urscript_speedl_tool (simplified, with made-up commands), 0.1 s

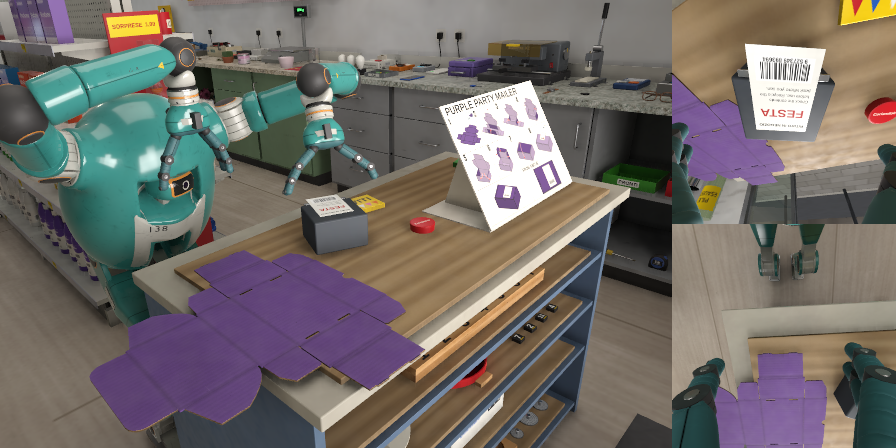R -308 323 1021, 0 100 0, 72 0 69, 126, tips 0 -75 146, 12 74 147, -12 74 147. L -27 378 1046, 13 93 -35, 94 0 33, 126, tips 0 100 127, 12 -99 131, -12 -99 131. Base. Camera 513, -2 41 91, 100 5 0

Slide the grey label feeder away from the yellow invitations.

right: speedl(in_tool([0.000, 0.000, 0.000, 0.00, 0.00, 0.00]), a=5)
right: rq_move(0)
right: set_thumb([0.000, 0.000, 0.000])
right: set_index([0.000, 0.000, 0.000])
right: set_middle([0.000, 0.000, 0.000])
left: speedl(in_tool([0.046, -0.011, 0.097, 0.00, 0.00, 0.00]), a=5)
left: rq_move(0)
left: set_thumb([0.000, -0.021, 0.017])
left: set_index([0.000, 0.028, 0.018])
left: set_middle([0.000, 0.028, 0.018])
set_base([0.000, 0.000, 0.00])
